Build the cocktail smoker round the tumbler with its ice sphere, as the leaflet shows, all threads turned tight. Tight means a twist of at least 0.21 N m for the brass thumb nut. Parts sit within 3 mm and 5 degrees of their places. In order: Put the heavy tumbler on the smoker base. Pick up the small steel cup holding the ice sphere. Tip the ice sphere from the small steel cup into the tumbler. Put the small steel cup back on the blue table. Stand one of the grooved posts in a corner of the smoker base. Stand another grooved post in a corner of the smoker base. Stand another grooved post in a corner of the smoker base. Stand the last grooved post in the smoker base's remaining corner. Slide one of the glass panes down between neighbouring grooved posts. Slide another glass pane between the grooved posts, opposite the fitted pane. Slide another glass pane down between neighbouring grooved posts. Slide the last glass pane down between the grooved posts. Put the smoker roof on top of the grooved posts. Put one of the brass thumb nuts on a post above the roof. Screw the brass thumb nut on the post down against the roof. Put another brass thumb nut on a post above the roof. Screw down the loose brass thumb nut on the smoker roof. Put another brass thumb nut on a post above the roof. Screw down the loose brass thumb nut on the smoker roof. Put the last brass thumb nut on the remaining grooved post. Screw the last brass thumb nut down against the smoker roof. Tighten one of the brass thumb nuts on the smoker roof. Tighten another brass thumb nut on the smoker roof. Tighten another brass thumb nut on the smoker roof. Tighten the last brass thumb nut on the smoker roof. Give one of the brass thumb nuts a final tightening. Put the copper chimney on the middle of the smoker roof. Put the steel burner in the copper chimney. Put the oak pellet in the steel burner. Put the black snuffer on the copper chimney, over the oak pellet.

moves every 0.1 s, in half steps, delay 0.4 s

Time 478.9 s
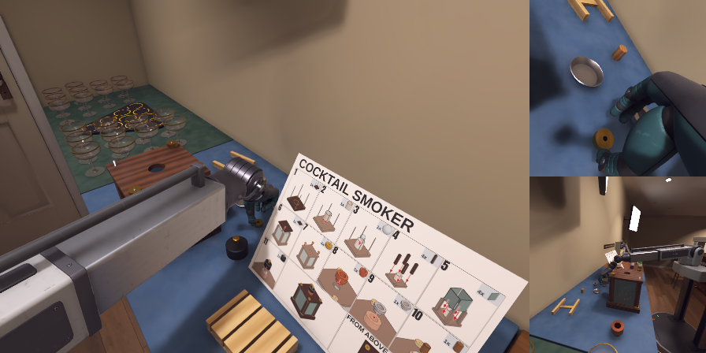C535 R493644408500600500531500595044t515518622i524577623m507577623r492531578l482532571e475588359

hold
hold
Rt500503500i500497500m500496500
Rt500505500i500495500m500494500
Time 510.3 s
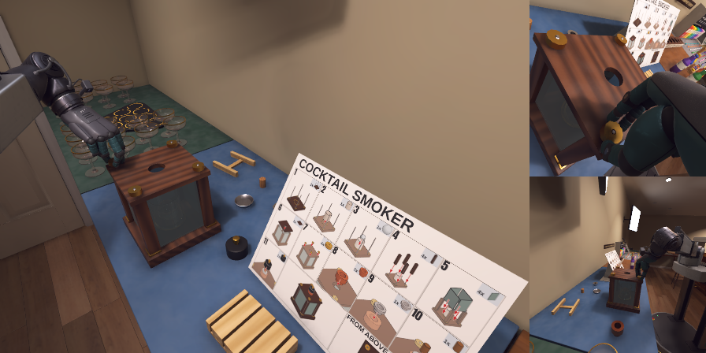C535 R407596409500600499592499461020t515529622i524565623m505564622r492529565l483531556e383547392

R503498500500394500500t500500499i500502500m500501500r500500499l499500500
R503500500500390500500t500500499i500502500m500501500r500500499l500500501
R503500500502392501500t500498499i500503500m500503500l500500501
R502500501502392501500t499497500i500503500m500504500
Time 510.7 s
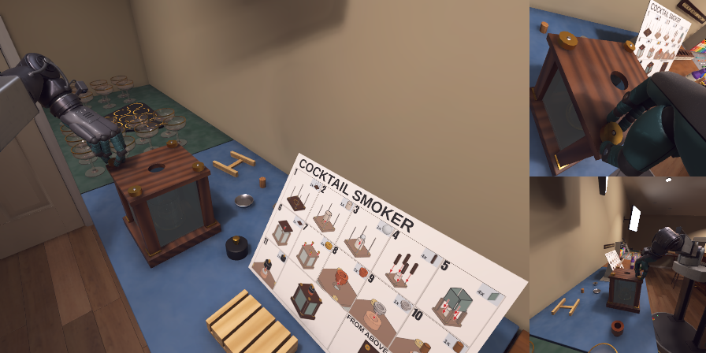C535 R408596409500600499599500488023t515527622i524565623m505565622r492529565l483531556e383547381

R502502501502390501500t499497500
R503502500502388501500t500498500i500502500m500503500r500500503l500501504
R503500500500388503500i500502500m501503500r500501507l500500506
R502500501500390503500i500502500r500501505l500500508
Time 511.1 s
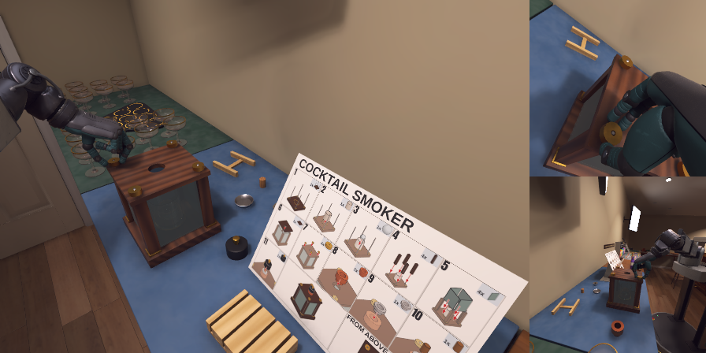C535 R407596409500600499577501564027t515525621i524568623m505567622r492529565l483531556e392548362

R502500501500390503500m501502501l500500510
R502500501500390503500t500500501r500501503l500501507
R502500501500390503500r500501503
R503500500499396504500i500501500r500501503
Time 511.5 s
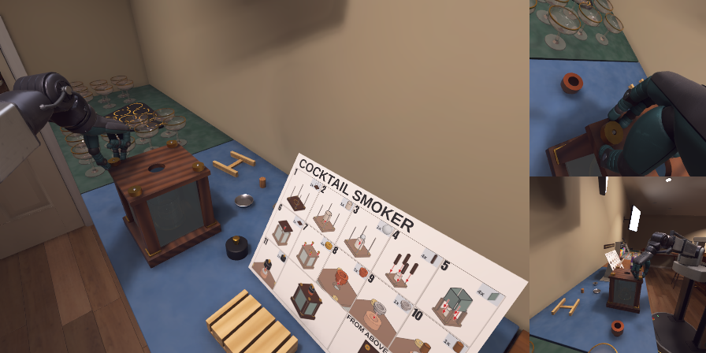C535 R407596409501600498505501600033t515523621i524570623m506571622r492529569l482531560e410548358

R503498500499434504500r499501503l500501502
R503498500499478504500l500501502
Rr500500502
Rr500500502
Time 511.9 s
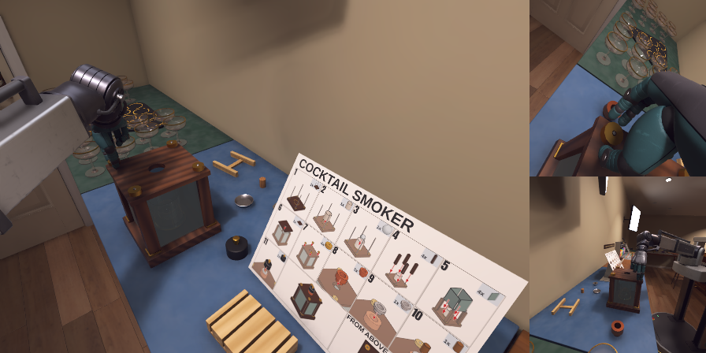C535 R407596410502600500430501572034t515523622i524571623m507572623r492531574l482532567e425548370

Rt500503500m500498500l501500502
R502500501500500500500t500506500i500497501m500495500
Ri500493501m500495500
Rt500505500i500496500m500495500
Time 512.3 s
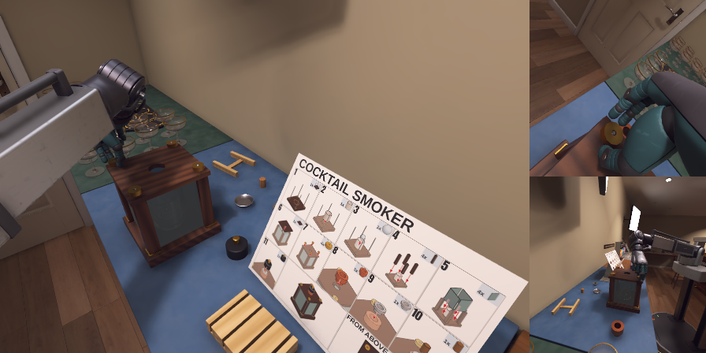C535 R407596410500600500418500557034t515523622i524572623m507572623r491531577l481533569e427548372

Rt500500499i500494499m500495500
Rt501505498i500495499m500499499r500500499l501500500
R502500501500508500500t501511497i499493499m500497499r500499496l501500497
R503500500500542500500t502518494i499492498m499495497l501499496
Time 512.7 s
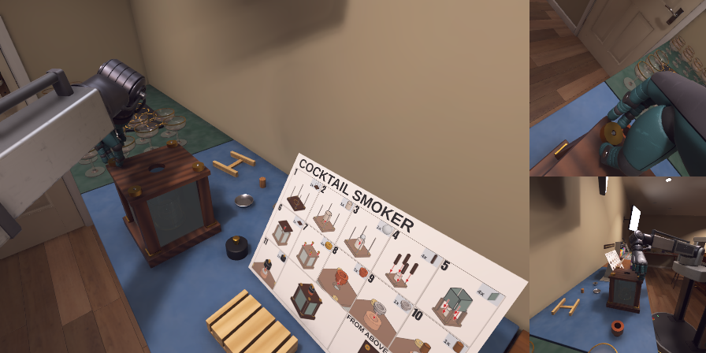C535 R407596410500600500418500557026t515526623i524567623m507567623r491531579l482532571e427548372

R503498500500578500500t502520494i498491498m499493497r500499496l502499496
R503498500500594500500i498490498r500499496l502499496
R503498500501598498500m500494498r500499496l502500496
R503498500501598498500r500499496l501499496
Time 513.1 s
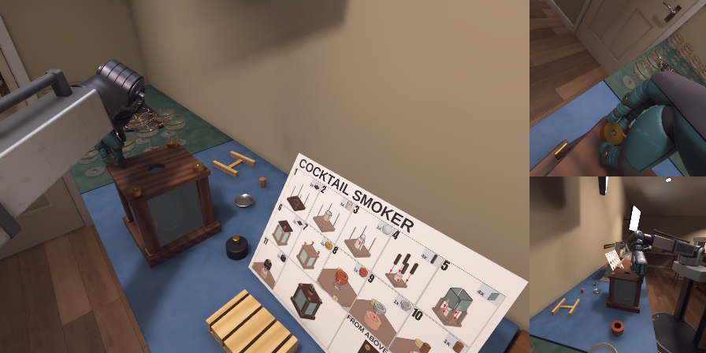C535 R407596410500600499426500567021t515528622i524563623m506564622r491531576l482532568e425548369

R503498500503600500500r500499496l501499496
R504498501503600500500t504516495i499492498m500495498r500499496l500499496
R503498500501598498500t505514496i499493499m500496499r500499496
R503496500500600497500t505513497i499494499r500499496l500500498
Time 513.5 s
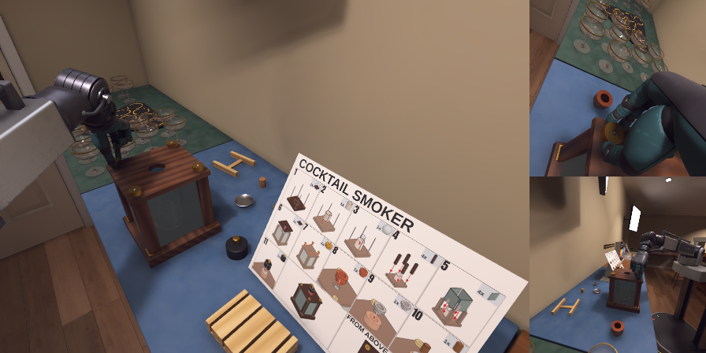C535 R407596410500600499488501599020t513528622i523563623m506564622r492530572l484531563e412548358

R503496500500600497500t504512497m500497499r500499496l501501498
R503496500501598498500t504511497i499495499r500500496
R504496498501598498500t504509497m500497499l500501499
R504496498498598499500t503508498i499496499m500498499
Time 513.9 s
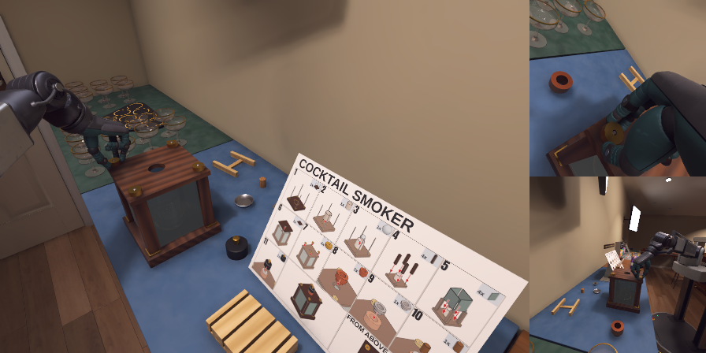C535 R407596409499600499558501581020t514528622i524563623m506564622r492528568l483530559e395548360

R503496500498598499500t503507498r500501498l500500501
R503496500498600499500i499495499l501500502
R503496500498592499500t502508498
R503496500498558499500t502509497i499494498
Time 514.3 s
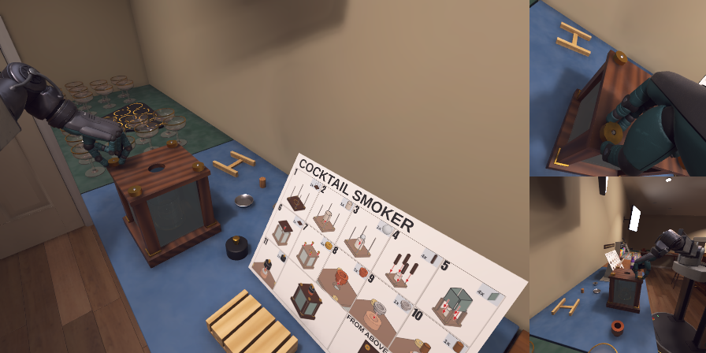C535 R407596409499600500598501522021t515528622i524564623m506564622r492528566l483531557e384548374

Rt502510497i499493499m500497499r500500498l500500501
Rt502512496i499492498m500495498
Rt502515496i498490498m500494498
Rt502511496i498493498m500495498l501500500
